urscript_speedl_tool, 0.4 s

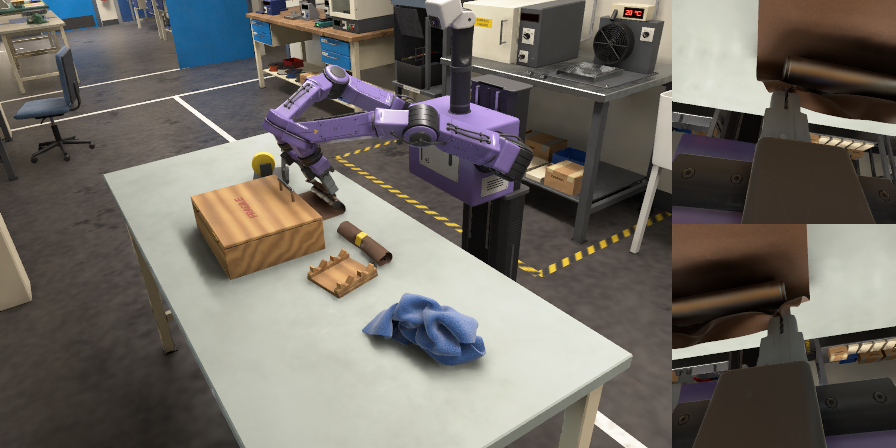R -135 688 1587, 37 90 21, -50 0 87, 1. L -64 689 1465, 38 90 21, -50 1 87, 1. Base. Camera 1644, -4 48 87, 100 8 0

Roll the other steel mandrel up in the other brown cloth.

speedl(in_tool([0.007, 0.001, 0.003, 0.00, 0.00, 0.00]), a=5) # right
rq_move(255) # right
speedl(in_tool([0.006, 0.000, 0.004, 0.00, 0.00, 0.00]), a=5) # left
rq_move(255) # left
set_base([0.000, 0.000, 0.000])
